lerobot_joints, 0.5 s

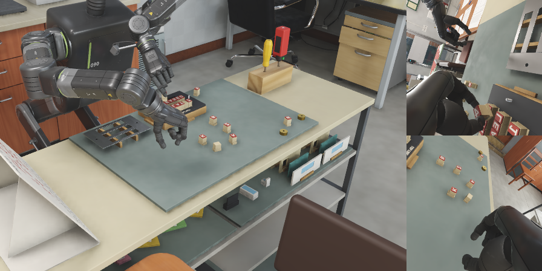R joints 113 30 -87 52 119 -75 -51, 679 -169 98, 0 0 -100, 31 95 0, 14, tips 15 26 124, 15 68 125, 6 43 74, -10 40 66, -21 39 60. L joints 150 14 -112 128 69 -69 81, 450 4 112, 31 28 -91, -83 54 -12, 6, tips 15 -31 124, 16 -60 125, 7 -45 63, -10 -42 56, -22 -41 51. Torso joints 124. Base. Camera 1498 -897 793, -59 62 -52, 70 71 4
{"right_j1.pos": 112.5, "right_j2.pos": 29.7, "right_j3.pos": -86.6, "right_j4.pos": 52.0, "right_j5.pos": 119.1, "right_j6.pos": -75.3, "right_j7.pos": -50.8, "right_grip.pos": 15, "right_thumb_x.pos": 14.9, "right_thumb_y.pos": 26.2, "right_thumb_z.pos": 123.9, "right_index_x.pos": 15.4, "right_index_y.pos": 68.0, "right_index_z.pos": 125.3, "right_middle_x.pos": 6.3, "right_middle_y.pos": 43.3, "right_middle_z.pos": 73.7, "right_ring_x.pos": -9.8, "right_ring_y.pos": 40.4, "right_ring_z.pos": 66.0, "right_little_x.pos": -21.1, "right_little_y.pos": 39.0, "right_little_z.pos": 59.7, "left_j1.pos": 150.4, "left_j2.pos": 14.3, "left_j3.pos": -112.5, "left_j4.pos": 128.2, "left_j5.pos": 69.3, "left_j6.pos": -68.7, "left_j7.pos": 80.9, "left_grip.pos": 6, "left_thumb_x.pos": 14.6, "left_thumb_y.pos": -31.1, "left_thumb_z.pos": 123.8, "left_index_x.pos": 15.6, "left_index_y.pos": -59.7, "left_index_z.pos": 125.1, "left_middle_x.pos": 6.8, "left_middle_y.pos": -44.9, "left_middle_z.pos": 62.8, "left_ring_x.pos": -10.3, "left_ring_y.pos": -41.9, "left_ring_z.pos": 56.1, "left_little_x.pos": -21.6, "left_little_y.pos": -41.4, "left_little_z.pos": 51.2, "t1.pos": 124.1, "forward.pos": 0.0, "left.pos": 0.0, "turn_left.pos": 0.0}

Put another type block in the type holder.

{"right_j1.pos": 112.6, "right_j2.pos": 29.7, "right_j3.pos": -86.6, "right_j4.pos": 52.0, "right_j5.pos": 119.1, "right_j6.pos": -75.3, "right_j7.pos": -50.8, "right_grip.pos": 15, "right_thumb_x.pos": 15.0, "right_thumb_y.pos": 26.5, "right_thumb_z.pos": 124.0, "right_index_x.pos": 14.5, "right_index_y.pos": 67.0, "right_index_z.pos": 125.2, "right_middle_x.pos": 6.2, "right_middle_y.pos": 43.5, "right_middle_z.pos": 73.9, "right_ring_x.pos": -9.9, "right_ring_y.pos": 40.4, "right_ring_z.pos": 65.9, "right_little_x.pos": -20.9, "right_little_y.pos": 38.9, "right_little_z.pos": 59.7, "left_j1.pos": 147.2, "left_j2.pos": 3.1, "left_j3.pos": -105.9, "left_j4.pos": 124.9, "left_j5.pos": 86.0, "left_j6.pos": -95.6, "left_j7.pos": 107.6, "left_grip.pos": 0, "left_thumb_x.pos": 16.1, "left_thumb_y.pos": -46.5, "left_thumb_z.pos": 119.0, "left_index_x.pos": 17.5, "left_index_y.pos": -45.6, "left_index_z.pos": 120.2, "left_middle_x.pos": 6.8, "left_middle_y.pos": -44.9, "left_middle_z.pos": 62.6, "left_ring_x.pos": -10.5, "left_ring_y.pos": -42.2, "left_ring_z.pos": 55.9, "left_little_x.pos": -21.2, "left_little_y.pos": -41.4, "left_little_z.pos": 51.1, "t1.pos": 123.7, "forward.pos": 0.0, "left.pos": -0.1, "turn_left.pos": 0.0}
